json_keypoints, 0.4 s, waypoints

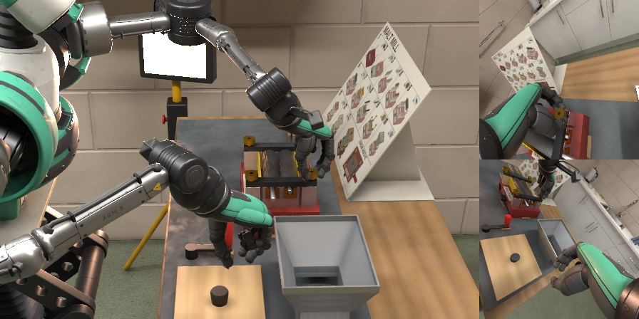R 415 -270 202, 0 0 -100, 82 57 0, 18, tips 15 31 124, 23 63 125, 6 64 125, -10 40 66, -21 39 60. L 571 66 147, -1 -1 -100, -81 -59 1, 16, tips 16 -31 124, 24 -61 125, 6 -64 125, -10 -40 63, -21 -39 56. Base. Camera 385 -1152 858, 3 87 -49, 100 -4 0
{"right": {"points": [415.0, -270.4, 322.4, 399.0, -280.9, 202.5, 430.1, -259.4, 202.4], "thumb": [15.2, 30.8, 124.3], "index": [23.4, 63.4, 125.0], "middle": [5.7, 63.7, 125.0], "ring": [-10.1, 40.2, 65.9], "little": [-21.1, 38.8, 59.5]}, "left": {"points": [571.6, 67.4, 266.9, 555.9, 55.6, 147.1, 585.3, 77.1, 146.7], "thumb": [15.8, -31.3, 123.7], "index": [23.8, -61.0, 124.9], "middle": [6.5, -64.4, 124.7], "ring": [-9.6, -40.0, 63.0], "little": [-20.6, -38.8, 56.4]}, "base": [0.0, 0.0, 0.000]}

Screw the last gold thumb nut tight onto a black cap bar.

{"right": {"points": [414.9, -269.8, 322.7, 398.8, -280.5, 202.7, 430.3, -258.8, 202.7], "thumb": [15.2, 31.3, 124.3], "ring": [-10.2, 40.2, 66.0], "little": [-21.6, 38.7, 59.9]}, "left": {"points": [571.1, 67.8, 266.4, 560.8, 70.1, 146.4, 580.5, 63.6, 146.4], "thumb": [17.0, -51.6, 116.8], "index": [21.8, -51.4, 121.9], "middle": [6.3, -55.1, 121.7], "ring": [-9.6, -40.1, 59.1], "little": [-20.5, -39.0, 53.6]}}
